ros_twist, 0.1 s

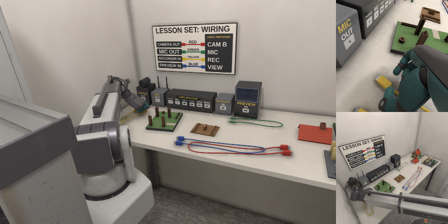R 666 387 24, 42 16 -89, 11 -99 -12, 11, tips 17 26 103, 18 68 104, 6 36 86, -8 31 77, -18 32 70. Base. Camera -276 -492 596, 73 54 -43, 56 -82 -8

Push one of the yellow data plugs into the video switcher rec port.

twist: {linear: {x: 0.000, y: 0.000, z: 0.000}, angular: {x: 0.00, y: 0.00, z: 0.00}}
gripper: {position: 0.007}
thumb: {thumb_x: 0.002, thumb_y: 0.052, thumb_z: -0.015}
index: {index_x: 0.005, index_y: -0.058, index_z: -0.019}
middle: {middle_x: -0.008, middle_y: -0.002, middle_z: -0.015}
ring: {ring_x: 0.010, ring_y: -0.002, ring_z: -0.013}
little: {little_x: 0.013, little_y: -0.005, little_z: -0.013}
cmd_vel: {linear: {x: 0.000, y: 0.000}, angular: {z: 0.00}}
